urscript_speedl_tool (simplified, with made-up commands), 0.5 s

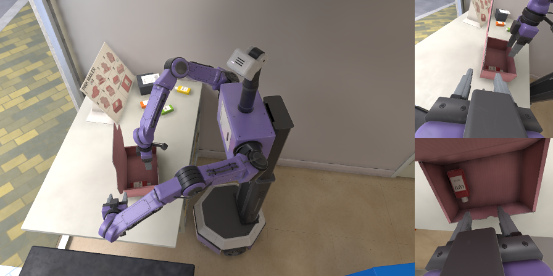R -232 1266 819, -1 100 0, -18 0 98, 60. L -324 1190 587, -13 50 86, 99 0 15, 50. Base. Camera 1394, 4 79 61, 100 -5 0

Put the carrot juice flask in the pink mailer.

right: speedl(in_tool([-0.039, 0.267, 0.002, 0.00, 0.00, -0.09]), a=5)
right: rq_move(82)
left: speedl(in_tool([0.000, 0.000, 0.000, 0.00, 0.00, 0.00]), a=5)
left: rq_move(121)
set_base([0.000, 0.000, 0.000])
